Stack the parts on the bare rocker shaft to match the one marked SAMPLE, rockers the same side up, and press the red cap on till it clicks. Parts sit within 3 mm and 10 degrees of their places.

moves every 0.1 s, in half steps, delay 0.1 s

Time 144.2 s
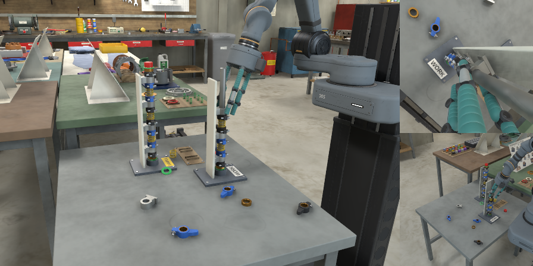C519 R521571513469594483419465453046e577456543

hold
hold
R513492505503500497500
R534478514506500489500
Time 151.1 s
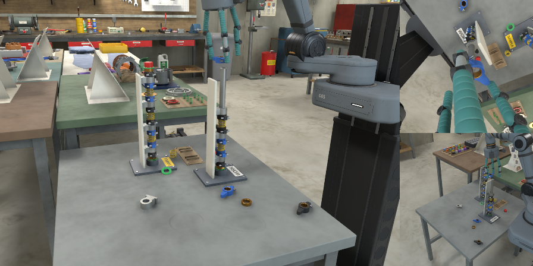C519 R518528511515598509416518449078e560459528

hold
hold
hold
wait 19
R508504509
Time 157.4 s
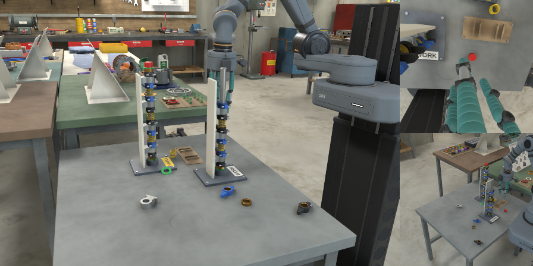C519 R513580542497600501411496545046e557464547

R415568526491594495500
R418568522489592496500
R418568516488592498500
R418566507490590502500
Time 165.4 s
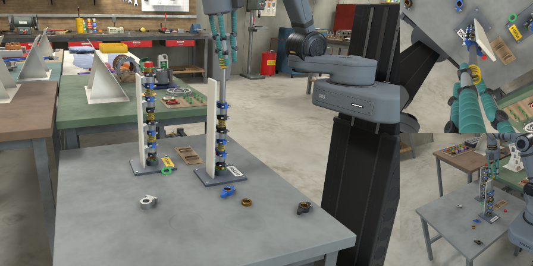C519 R520532512517598506407518467031e562459531

R500536500
R500542500497500503500
R501536502494500516500
R503526501490500528500
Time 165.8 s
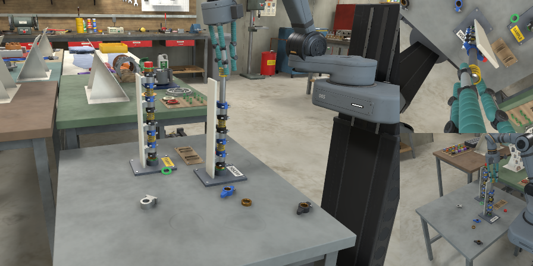C519 R520539512516599506407517467031e561460532

R503524501488500533500
R501532502487500532490
R500540500489500531500
R498544501488500533500
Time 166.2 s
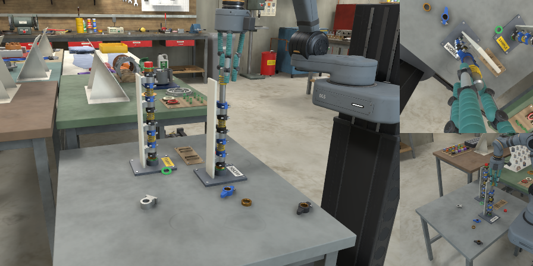C519 R521546512493600498406492467030e575455540

R498544501487500532500
R497544499490498526504
R497540497493498518500
R497530497496498511500
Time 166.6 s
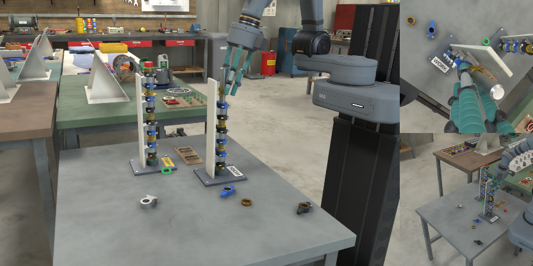C519 R521556513469595490411468469030e585454546

R497518497
R497506497500500500490
hold
hold
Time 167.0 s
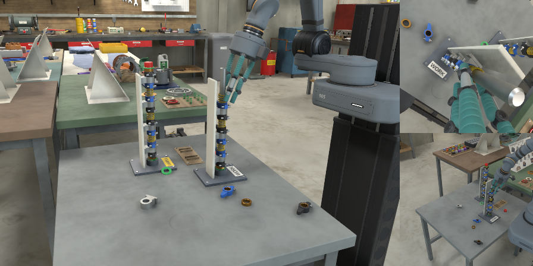C519 R521561512465593488412463469031e584454546

hold
R497500497500500500504
hold
hold
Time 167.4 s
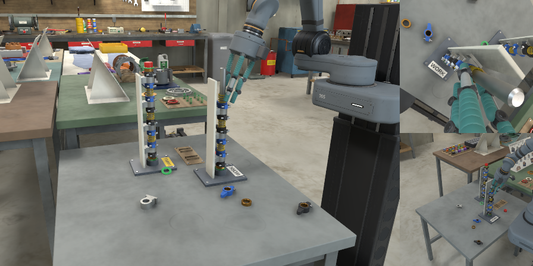C519 R521561512466593488412464470031e584454546

R497500499500498500490
hold
hold
hold
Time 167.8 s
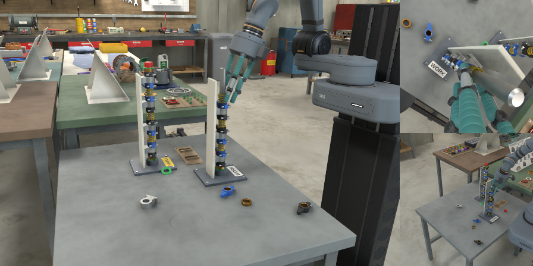C519 R521561512466593488412464469031e584454546

R497500497500500500504
hold
R497500497500500500490
hold
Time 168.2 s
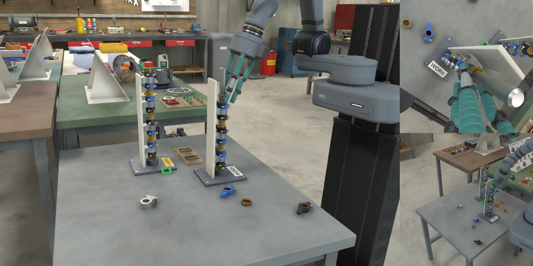C519 R521561512466593488412464469031e584454546

hold
hold
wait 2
R497500499499498503504
R497500499499498503511
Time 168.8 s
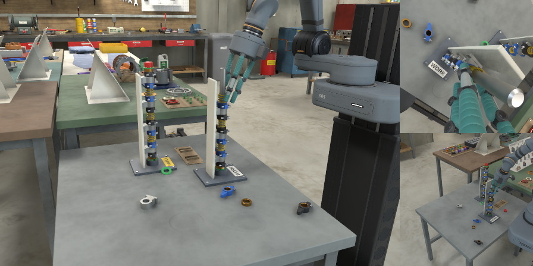C519 R521561512466593488412464469031e584454546

R497500497500500500500
R497500499
hold
hold
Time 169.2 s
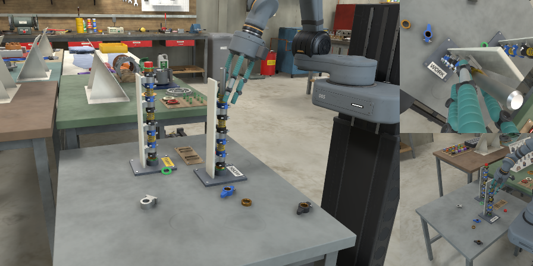C519 R520561512465593488412463469042e584454546

R517490504502500495500
R541476509505500487500
R561478504507492482500
R571494498507482482540
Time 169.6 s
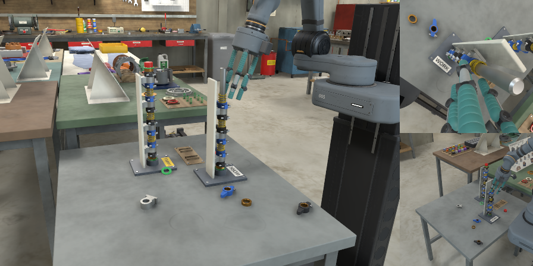C519 R526557513471595490410469468042e587453547

R573524482509462481540
R572554465512440477540
R558570453516426478540
R540574446519420479537
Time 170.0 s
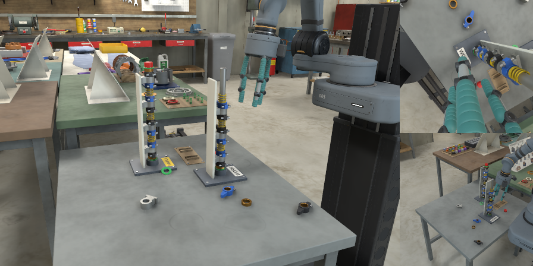C519 R542565508489599492424486436058e587453545

R518572442521418482500
R501570441521416489500
R487570445521416493500e438554387
R475572448521416498500
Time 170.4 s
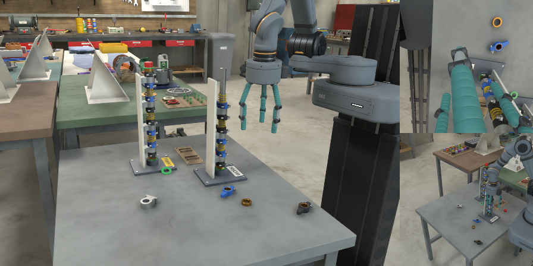C519 R545581495501600506477507403091e569460522

R458576457520414502500
R432580464519412505500
R419580470517414508500
R420578471514418512500
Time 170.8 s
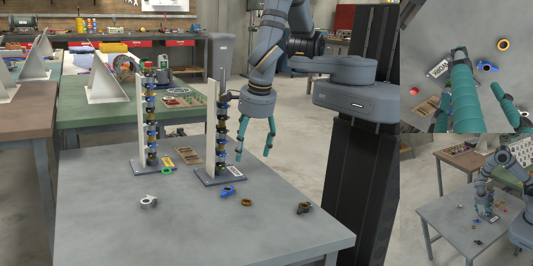C519 R534599486492597521542523412091e558474498

R432566475510428513500
R447550477506442513500
R465530485502464510500
R486510493
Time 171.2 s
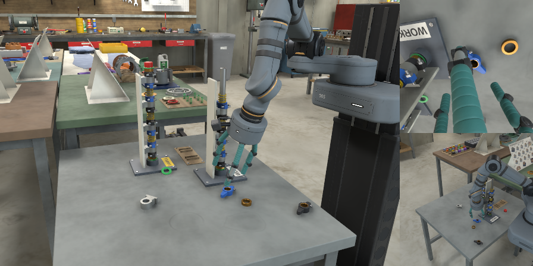C519 R521612481475594521576533444091e553488487

R496500500497498503500
R500498500
hold
R494512502
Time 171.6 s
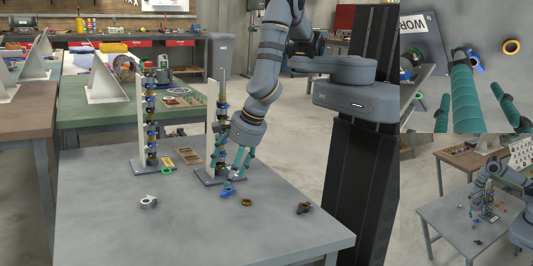C519 R520613481472594519577534446091e553490487

R489532505
R488542507
R490540507
R493530503
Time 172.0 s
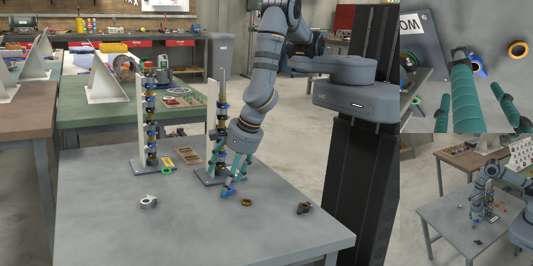C519 R518620482472594520577534446091e551495487

R496518502501500502484e503520507
R498510501e504512505
hold
hold
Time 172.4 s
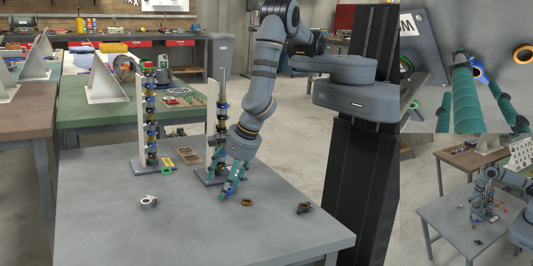C519 R517623482472594520577535446080e551500487

R500500500500498500493
R500482500498500501500
R502452499498502501500
R508418503500514500500
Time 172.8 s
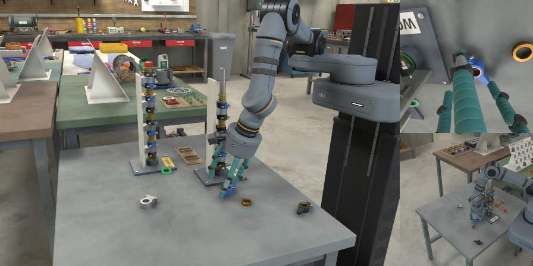C519 R517621482471594519577535446078e551499488

R514392507502534499504
R520380511502554499500e516414517
R529378516502570499500e520426526
R535376520502580499500e518438531
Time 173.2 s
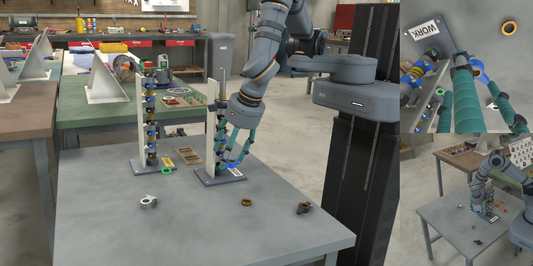C519 R520597484478594526557534425078e554481491

R537376521504586498500
R533376521502586499500
R526378524502584499500
R521376528501580497500
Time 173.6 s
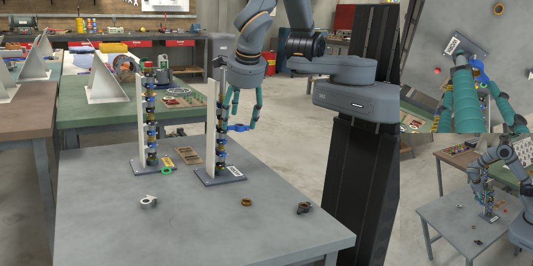C519 R528569489498594533502533406078e559467501

R516376528501574497500
R512378528504568498500
R507380527504564498500
R501392523504556498500
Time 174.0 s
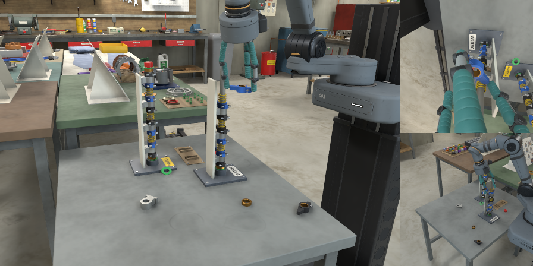C519 R531542495516594529453533418078e561460511

R496412521503548497500
R475444528503546497500
R449478537502546499500
R438504544500542500500
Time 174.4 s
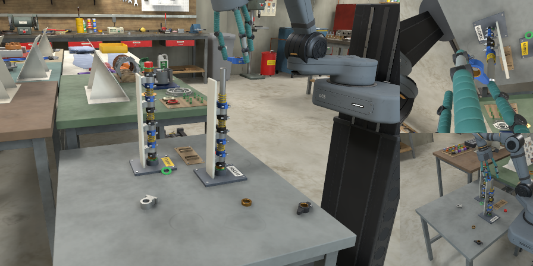C519 R527525501527594521426534441078e559459515

R446514545500534500500
R466510532501522502500
R487502514
hold
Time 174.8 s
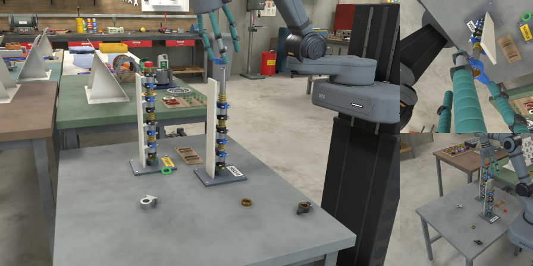C519 R517527509531594515416534459078e549463518

hold
hold
hold
hold
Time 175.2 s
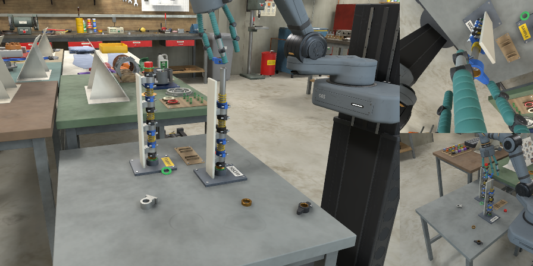C519 R517527509530594515416534459078e550463518

hold
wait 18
R509506511
R517510523
R517508525
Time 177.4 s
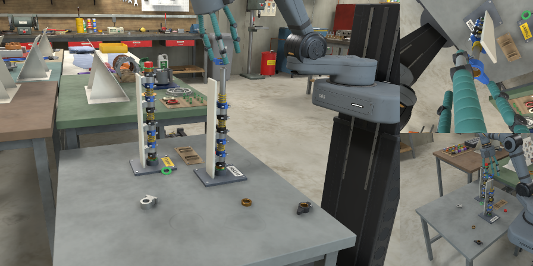C519 R518528511531594515416534459078e550462519

R513508516e511498519
R505510507
R501514502
R500520500
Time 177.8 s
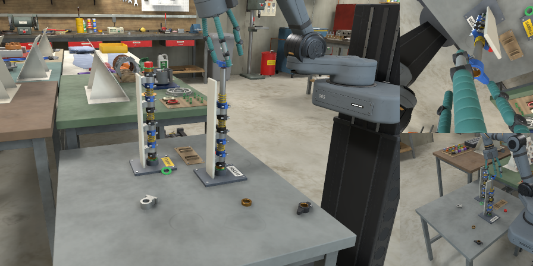C519 R520531514530594515416534459078e553461523

R500526500
R501530502495500509500
R501530502492500517500
R503524503487500525500
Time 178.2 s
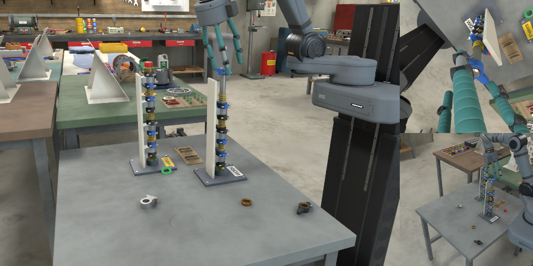C519 R521537514527595513414530458078e554461525

R503522503485500531500
R503540503486500528500
R503560501487500521500
R501558502490500513500
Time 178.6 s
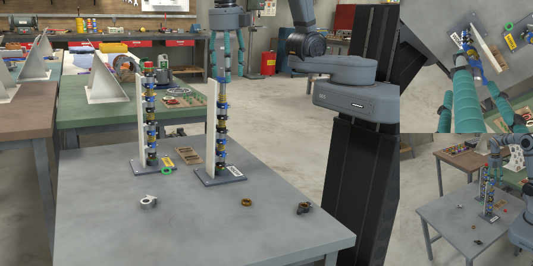C519 R521545514505600503410506456077e568456533

R501542502494500507500
R500520500
hold
R500502500
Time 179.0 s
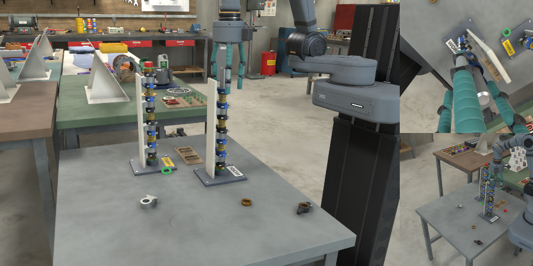C519 R521553514500600500410500456076e570455536

hold
R501502502501498502500
R501502502500492500500
R499502503500488500519
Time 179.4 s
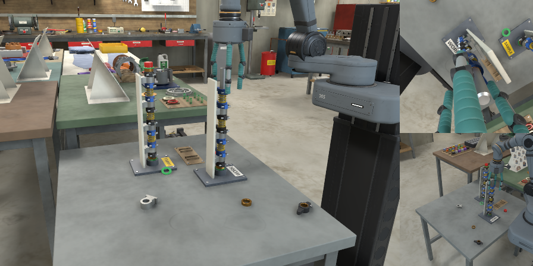C519 R521553514499600500411499455076e571455536

R499502503502492499500
hold
hold
hold
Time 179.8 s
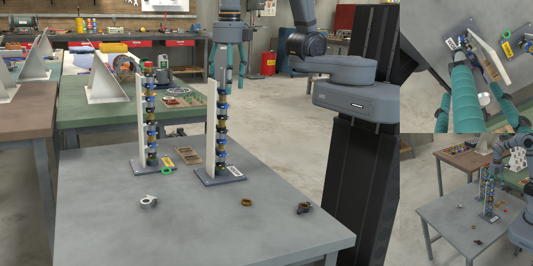C519 R521553515500600500413500451093e570456536

hold
R502496499
R510476502
R520456507
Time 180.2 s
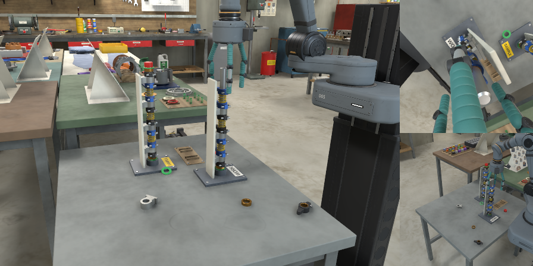C519 R521552515500600500413500451095e571455536

R542464510500504500500
R557488510499510498460
R551516487500532496460
R536536458503558492460
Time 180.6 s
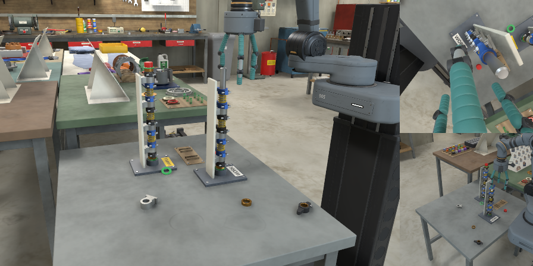C519 R531547516500600500410500457094e580453540

R521554432502576490462
R511564419502586490500
R496568410500590489500
R478572405496588491500
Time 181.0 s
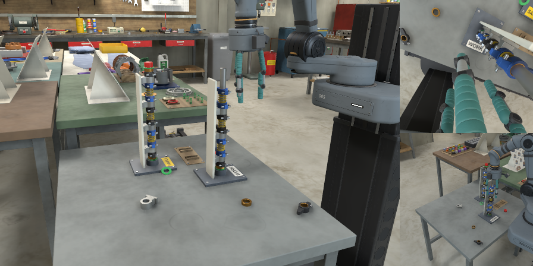C519 R535559501507600500401507515062e574454530

R454574409495584493500
R436572417493580494500
R421572427491576495500e416554456
R410572439489574496500
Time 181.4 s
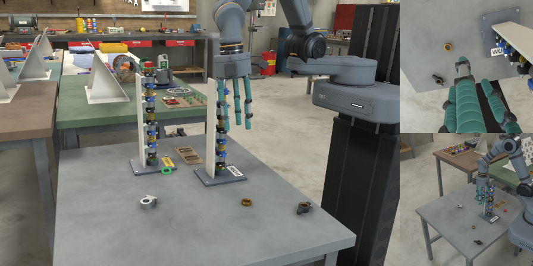C519 R524575481512599491430515570053e555462514

R402570449488574498500
R395568454487576501500
R391566460488576503500
R389564470489576505500
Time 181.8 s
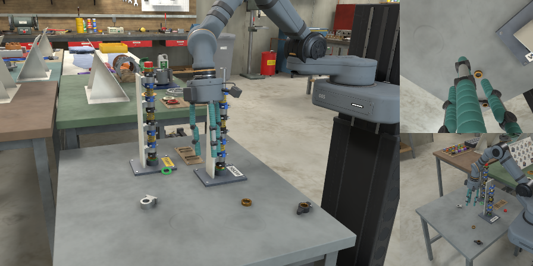C519 R503591470507597479480522595053e537476506

R384562474489574505500
R382560479490572507500
R384558483491568508500
R391552484491560508500
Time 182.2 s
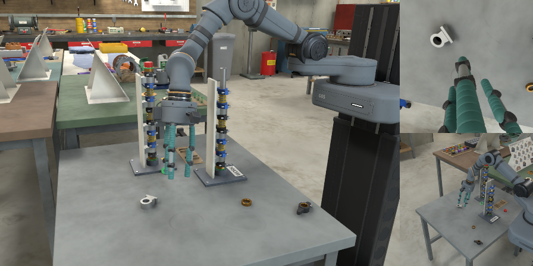C519 R479605464492596473533529590053e525491502

R408540490492548508500
R430528493497536508500
R458512499499520507500
hold
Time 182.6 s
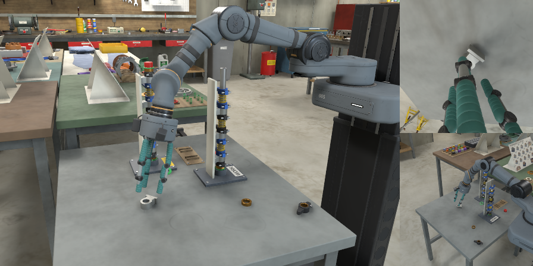C519 R462613462480594473559533574053e519505498

R494498502
hold
hold
hold
